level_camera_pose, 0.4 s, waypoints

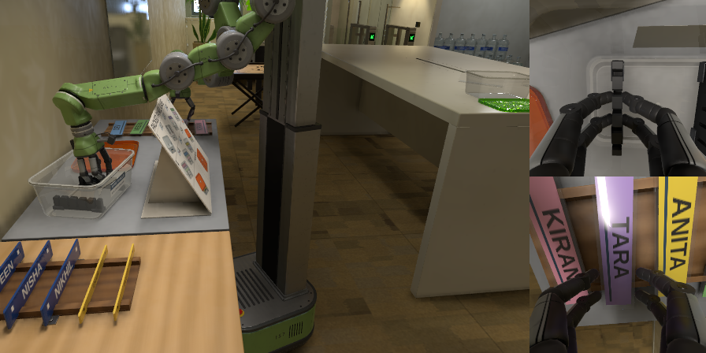R -368 512 1790, 0 100 0, -100 0 -7, 51, tips 18 -34 146, 18 34 146, -18 34 146, -18 -33 146. L -490 525 1113, 18 98 4, -9 6 -99, 7, tips 19 10 145, 18 -12 146, -18 -12 146, -18 11 145. Base. Camera 1410, 1 41 91, 100 -3 0
R408628697500600500400500493051t500500500i500500500m500500500r500500500 L378631528518598504491506401007t500500500i500500500m500500500r500500500 B500500500

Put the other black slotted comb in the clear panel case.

Rt500501500i500501500m500501500r500499499 L377632528518598506491507401000t500468478i500546464m500545465r500456467
